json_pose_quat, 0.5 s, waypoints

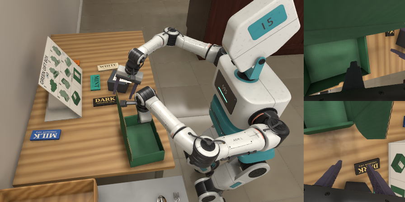R 579 -238 116, 28 -6 -96, 92 -25 29, 78. L 514 -38 126, 3 -34 -94, 9 -94 34, 0. Base. Camera 623 712 1018, -15 -69 -71, -98 17 4
{"right": {"position": [0.579, -0.238, 0.116], "rotation": [0.112, 0.786, 0.601, 0.094], "gripper": 0.078}, "left": {"position": [0.514, -0.038, 0.126], "rotation": [0.172, 0.984, 0.047, 0.008], "gripper": 0.000}, "base": [0.000, 0.000, 0.000]}

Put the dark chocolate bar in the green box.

{"right": {"position": [0.640, -0.287, 0.095], "rotation": [0.028, 0.975, 0.163, 0.150]}}
